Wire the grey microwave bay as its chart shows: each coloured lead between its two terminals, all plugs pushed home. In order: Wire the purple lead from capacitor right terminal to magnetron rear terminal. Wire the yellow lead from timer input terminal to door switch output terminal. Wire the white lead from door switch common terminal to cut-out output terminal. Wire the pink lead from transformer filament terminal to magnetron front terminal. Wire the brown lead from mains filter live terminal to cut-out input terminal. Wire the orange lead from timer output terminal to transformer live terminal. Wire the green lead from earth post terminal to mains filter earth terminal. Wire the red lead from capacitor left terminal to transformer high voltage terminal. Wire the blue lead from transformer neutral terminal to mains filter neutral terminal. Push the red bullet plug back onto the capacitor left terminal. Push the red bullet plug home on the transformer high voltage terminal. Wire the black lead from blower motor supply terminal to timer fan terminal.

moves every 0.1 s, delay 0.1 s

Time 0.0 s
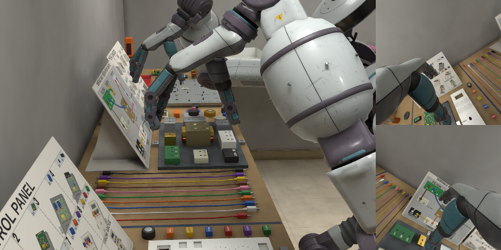C519 R478576586500600500400500495119t521486652i530630654m506630655e527593674 L505561441500600500600500504119t521514652i530370654m506370654e583593390

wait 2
R500500500
Re502499501 L500501500e503498499
R500501500 Le505497499
Re504497502 Le506496499
Re504497503 Le507496499
Re505496503 Le509494498
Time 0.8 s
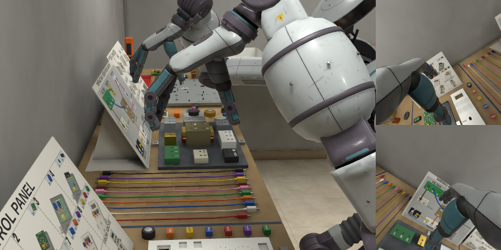C519 R478576586499600500400499495119t521486652i530630654m506630655e528592675 L505561441500600500600500504119t521514652i530370654m506370654e586592389

Re506495503 Le510493498
Re506494504 Le511492498
Re507494504 L500501500e512492498
Re507494504 Le512491498
Re508493505 Le513489497
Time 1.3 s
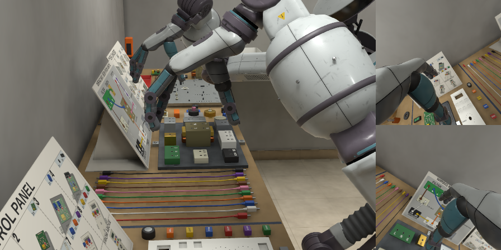C519 R478576586499600500400499495119t521486652i530630654m506630655e531589677 L505561441500600500600500504119t521514652i530370654m506370654e591587388

R500502500e508492505 Le514489497
Re509491505 Le515488497
Re509491505 Le516487497
Re509491504 L500501500e515487498
Re510490505 L500501500e515486498
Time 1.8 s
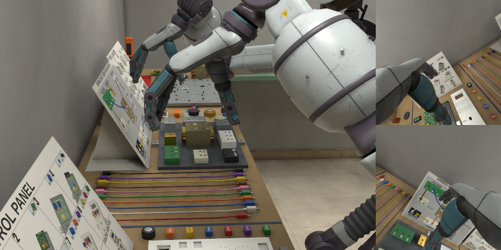C519 R478576586500600500400500495119t521486652i530630654m506630655e536584679 L505562441500600500600500504119t521514652i530370654m506370654e599581387

Re510489505 Le517484497
Re510489505 L500501499e516484497
Re510490505 Le515485498
R500501500e510489504 Le514484498
R500501500e510488504 Le514483498
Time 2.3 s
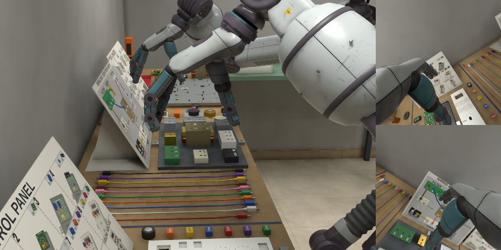C519 R478577586500600500400500495119t521486652i530630654m506630655e541578682 L505562441500600500600500504119t521514652i530370654m506370654e607572386

Re510488504 Le514483499
Re511487504 Le514483499
Re511486504 L500501500e514482499
Re511486504 Le513482500
Re511485504 Le512483500
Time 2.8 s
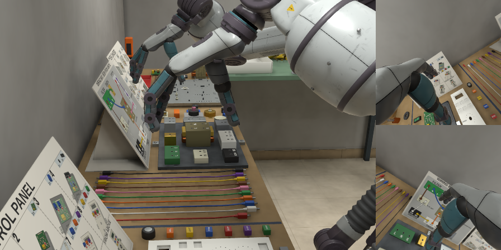C519 R478577586500600500400500495119t521486652i530630654m506630655e546571684 L505562441501600500600499504119t521514652i530370654m506370654e614563385

Re511485503 Le511483500
Re511485503 Le511483501
Re512484503 Le511483501
Re513483503 Le510484502
Re513482502 Le510484502
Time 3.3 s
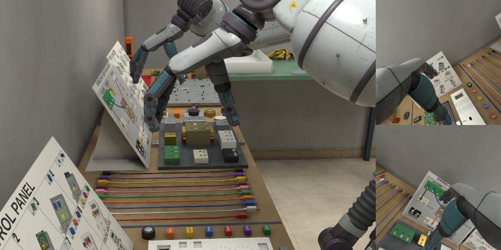C519 R478577586500600500400500495119t521486652i530630654m506630655e551564685 L505562441501600500600499504119t521514652i530370654m506370654e619556385

Re513482502 Le510484503
Re514481501 Le509485503
R501500501e514480501 Le509485504
Re513481501 Le508487504
Re511485500 Le506491504
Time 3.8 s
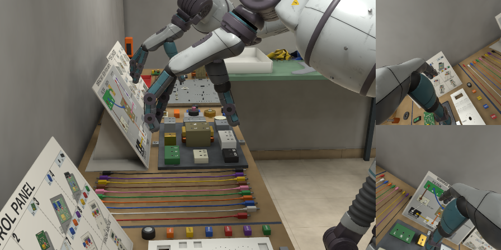C519 R478576586500600500400500495119t521486652i530630654m506630655e559552686 L505562441500600500600500504119t521514652i530370654m506370654e625547387

R500500500e509488499 L501500500e505493504
R500499499e507489499 L500498499e504494503
Re506490499 Le503494503
R500498500e506492499 L500499501e502496502
Re505493499 L500497501e502496502
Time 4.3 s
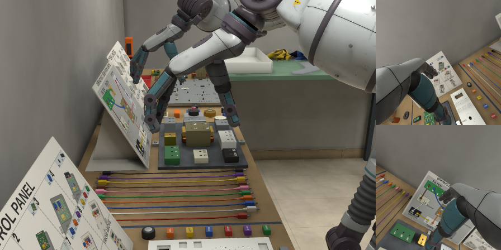C519 R478576586500600500400500495119t521486652i530630654m506630655e563546685 L505562441500600500600500504119t521514652i530370654m506370654e627544389

L500498500
R500498500
R500499500
hold
hold
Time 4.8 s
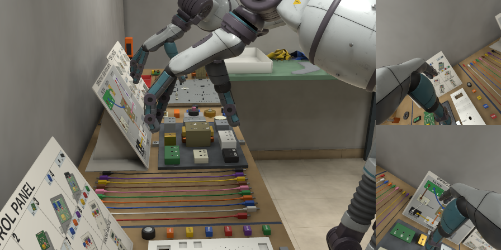C519 R478577586500600500400500495119t521486652i530630654m506630655e564546685 L505562441500600500600500504119t521514652i530370654m506370654e627543389

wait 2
Li499500500m500504500
L500499500i497500500m500529496
Li494500499m501562475
Li493500499m502564452
Lm502541448
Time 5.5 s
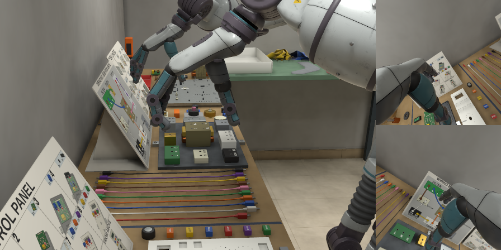C519 R478576586500600500400500495119t521486652i530630654m506630655e564545685 L505561441500600500600500504098t521514652i525371653m506418641e627543389

Lm502516468
Lm501504489
Lm500502493
hold
hold
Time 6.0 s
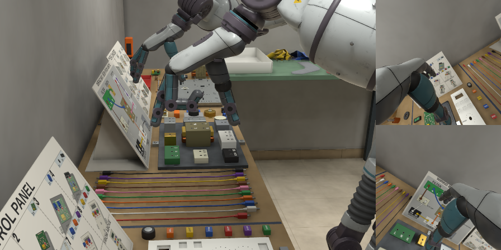C519 R478576586500600500400500495119t521486652i530630654m506630655e564545685 L505561441500600500600500504085t521514652i522371653m508445595e627543389

hold
Ri499500500m500498500
Ri497500500m500476498
Ri494500500m500446482
Ri493500499m502433454
Rm503451448
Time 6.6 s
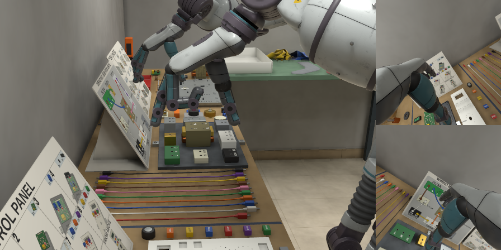C519 R478576586500600500400500495109t521486652i527630653m505603651e564545685 L505561441500600500600500504085t521514652i522371653m508446593e627543389

Rm502479463
hold
Rm500498492
Rm500500494
hold
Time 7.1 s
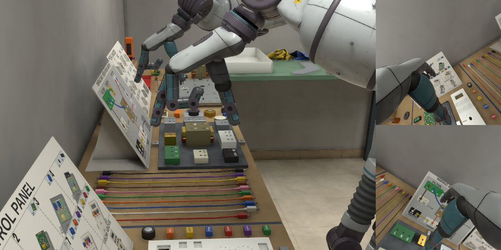C519 R478576586500600500400500495083t521486652i522625654m508554596e564545685 L505561441500600500600500504085t521514652i522371653m508446593e627543389

hold
hold
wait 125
R501501498499501500500t500503501i499496501 L495505509497504500500t500497501i499510502
R501502496498502500500t500506501i499493500 L490510519495509500500t500495501i499512502
R501504494498502500500t500510501i500490500 L485515528494514500500
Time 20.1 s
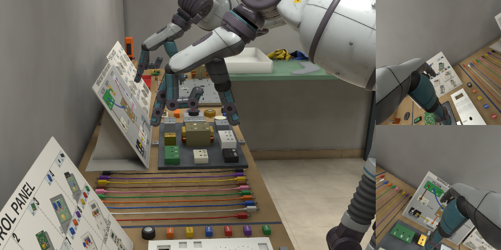C519 R479576585499600499400499496081t522488652i521622655m508555593e564546684 L504562443500600498600500500081t521513652i521376654m508446593e623546391

R502503493497503500500t500511500i500491499 L481517533493517501500t500496500i500506500
R503503492497503500500t500511500i500491500 L480519536492518501500t500495500i501505500
R503503492497503500500t500510500i500491500 L481519536492518502500t500494500i501505500
R503503492496503500500t500510500i500490500 L482518536493518503500t500494500i500506500
R503504492496504500500t500511500i500489500 L482519535493518503500t500494500i500506500
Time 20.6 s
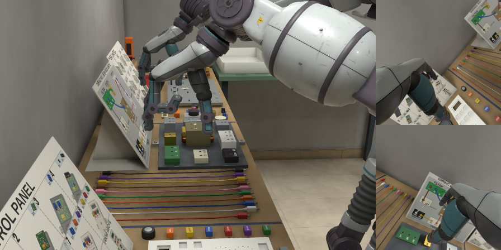C519 R480578581499600494400499502056t522504653i521607655m508555593e563549683 L494572460495599485595500469066t522504653i522387655m508446593e609556400

R503504492497504500500t500511500i500489500 L482519535493518504500t500494500i500506500
R503504492497503500500t500511500i501489500e501502497 L482519535493517504500t500494500i500506500
R503503492497503500500t500511500i501489500 L482519535494517504500t500494500i500506500
R503502492497503500500t500510500i501489500 L483519535494518505500t500494500i500505500
R504506492497503500500t500510500i501489500 L484522535494518505500t500494500i500505500
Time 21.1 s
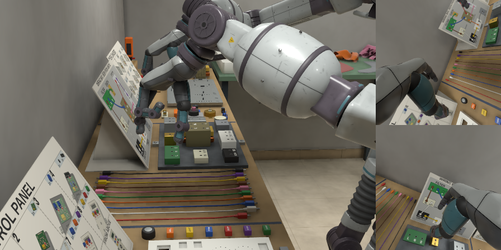C519 R481579577499599487400500508031t522521653i522590655m508555593e563551680 L484581479482595476580500440052t522494653i522397654m508446593e598563410

R503504492496503501500t500509500i500495500 L483519534495518506500t500494500i500505500
R503503493496503501500t500510500i500495500 L482518534495518507500t500494500i500505500
R503504493497504500500t500501499i500496499 L483520533495518507500t500494500i500505500
R503503492497504500500t501509498i502486497m500500497 L483520533496518507500t500495500i500505500
R503503491497503501500t500501500i500499500m501500500 L482519533497518507500t500495500i500505500
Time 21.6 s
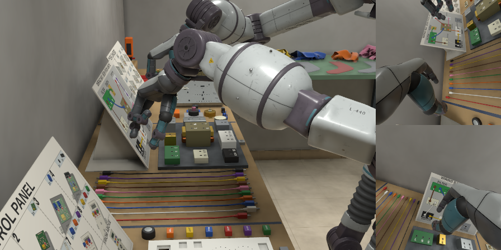C519 R483582573497598482401500514015t522532653i523581655m508555593e564554679 L475591495465590474559500419041t522486653i522403655m508446593e591567417

R503504492497503501500t500502501m500500501 L482520533497518507500t500495500i500505500
R503504492497503500500t499498501i499505501 L483520533497518507500t500496500i500505500
R503503493497503500500t500509498i501492498m500500498 L483520533498518508500t499496500i500505500
R503503492497503501500t500502500i500502500m500499500 L483519532499518508500t500496500i501505500
R504504492497504501500 L483520532499518508500t500496500i500505500
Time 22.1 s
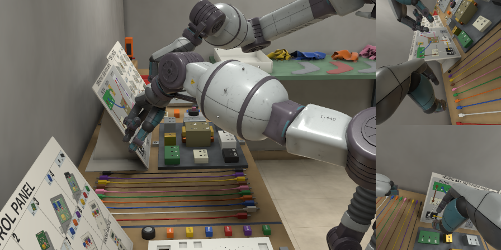C519 R484583568495597476402500520006t522538652i524574653m508555592e564559676 L464602515445582485526500403030t521479653i522411655m508446593e583572428

R503504492496504501500m500500501 L482520531499518508500t500496500i500505500
R503504492496503501500 L482520532500518508500t500496500i500504500
R503503492497503501500t500499500 L481520531500518508500t500496500i501505500
R503504492497503501500 L482527527501516507500t500496500i501505500
R503504492497503500500 L484535522501513505500t500496500i500505500
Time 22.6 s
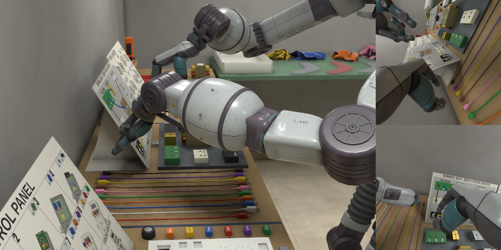C519 R486585564492595471403500526011t522536653i523580654m509554593e565562674 L454611532433574503496500400022t521474653i523417655m508446593e576573437

R503504493498503500500 L488537513501507503500t500496500i500505500
R502501495498502501500 L492532505t500496500i500505500
R502501497 L497519500500500500500t500496500i501505500
L500506500t500495500i501505500
Lt500495500i501505500
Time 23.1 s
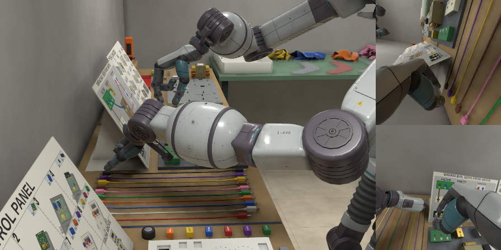C519 R487586560490594467405500530011t522536653i523580654m509554593e565565672 L448627539430571512484501401011t522468653i524426655m508446593e573579447

Lt500495500i500505500
Lt500495500i500505500
Lt499495500i500505500
L500500500t500495500i501505500
Lt500495500
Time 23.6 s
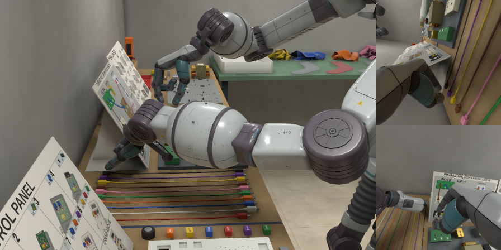C519 R487586561490594467404500530011t522536653i523580654m509554593e565565672 L448627538430571512484501401001t522461653i525432655m508446593e573579447

Lt500495500
L499502502500497500500t500495500
L498508507500489500500t500495500
L498513512500485500500t500495500
L498516512500487501500t500495500
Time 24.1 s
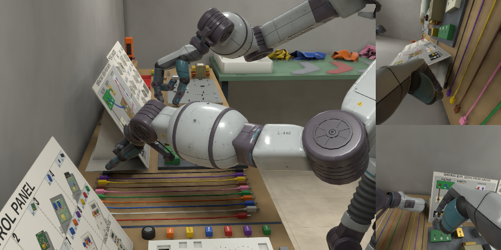C519 R487586560490594467404500530011t522536653i523580654m509554593e566565672 L448629540430571505494501400000t522453653i525435655m508446593e574581449

L499516508500491501500t500497499i500504499
L500514502t500497499i500504499m501500497
L500510500t500498499i500503499
L500507500t500496499i500504499m500500497
L499505500t500497499i500502499m500500498
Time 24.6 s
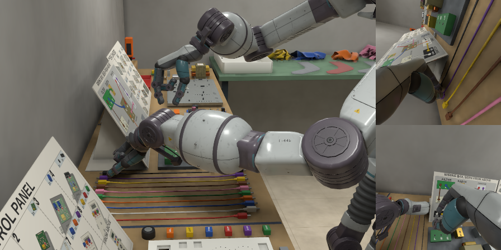C519 R487586561490594467404500530011t522536653i523580654m509554593e565565672 L447636542429571497505501400000t521452653i525436655m509446591e575585453

L496502500
L492500500500499500500t501496499i501504499m500500499
L489500500t502487496i503516495m500500498
L487500499t503477491i505527489m500500497
L486500499t503473489i505529486m500500496
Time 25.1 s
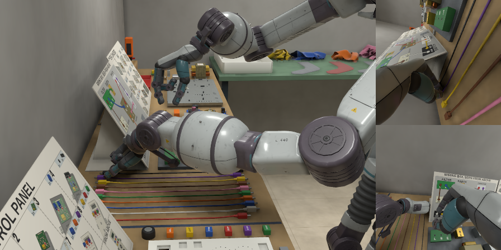C519 R487586561490594467404500530011t522536653i523580654m509554593e565565672 L444637542429571497505501400000t521450653i526437655m509446588e574585455

L486500499t503479492i504522490m500500496
L486500500t503485495i502516494m500500496
L487500500t504483494i503517493m500500496
L487500499t503499500i500498501m500500501
L488500499t503498500i500499501m500500505
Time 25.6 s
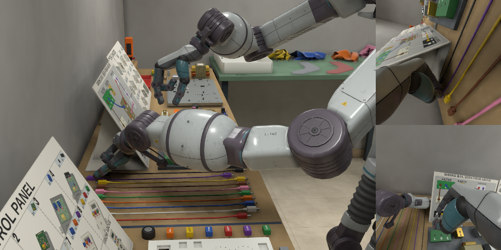C519 R487586561490594467404500530011t522536653i523580654m509554593e565565672 L437637542429571497505501400000t519451653i525439654m509445582e569582459

L490500500t503496499i500499500m500500507
L494500500t504485495i502513495
L497500499t505477491i504522491m500500499
Li504523490m500500496
Lt504484494i503516494
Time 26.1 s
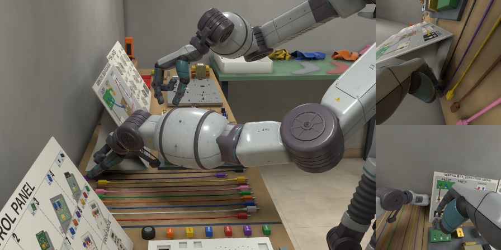C519 R487586561490594467404500530011t522536653i523580654m509554593e565565672 L432637541429571497505501400000t519449652i525437655m509446587e566580462

Lt504492497i502508497m500500496
L500496500t503495498i501505498m500500498
L500489500500501500500t503503499i500496500m500500503
L500484499500505500500t502512500i499484502m500500508
L501485496499511500500t501516501i498483501
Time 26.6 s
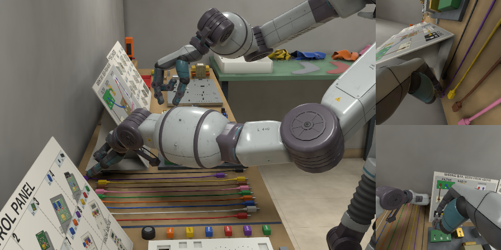C519 R487586561490594467404500530011t522536653i523580654m509554593e565565672 L432634542429570498504501400000t520452652i526435655m509446585e565579460

L502490494500514499500t500513501i498486500m500500506
L501493495500512499500
L500495498500509500500t501501500
Li499500500
hold
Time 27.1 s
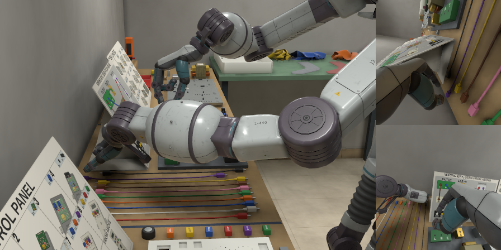C519 R487587560490594467404500530011t522536653i523580654m509554593e566565672 L433629540430570511485500401013t521466653i524418655m509446592e564576459

hold
hold
L495506498500504499500
L491512498501508499500t500499500
L490515500501507499500
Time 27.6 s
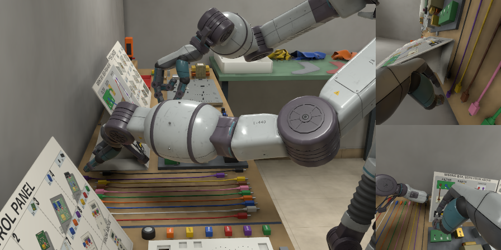C519 R487586560490594467404500530011t522536653i523580654m509554593e565565672 L432630540430571513482500402012t521465653i523419655m509446592e563576461

L491515501500505500500
L492511501
L495508500
L498506500500500500500
L500505500
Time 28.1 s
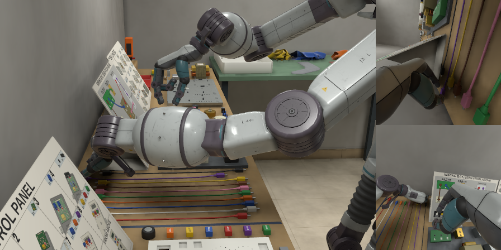C519 R487586561490594467404500530011t522536653i523580654m509554593e565565672 L428637541432571519474501403011t521464653i523419655m509446592e558575471

L500505500
L500504500
hold
hold
hold
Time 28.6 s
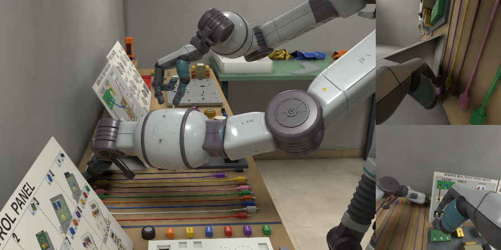C519 R487587561490594467404500530011t522536653i523580654m509554593e566565672 L428638541432570520474502403011t521464653i523419655m509446592e559576471

hold
Lt500498500i500503500
Lt500496500i501505500
hold
Lt500497501i501506500
Lt500497501i501507500
Lt500496500i501507499
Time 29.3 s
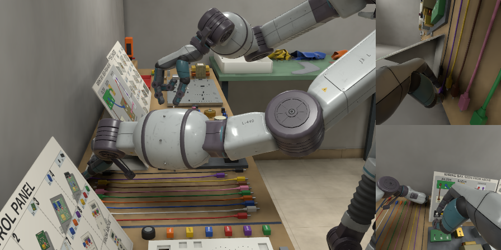C519 R487586561490594467404500530011t522536653i523580654m509554593e566565672 L428638541432570520474502404006t521461653i523422656m509446592e559576471

Lt500494499i501509499
Lt500494500i502510499
Li501510499
Lt500501500
Lt501497498i502510497m500500499
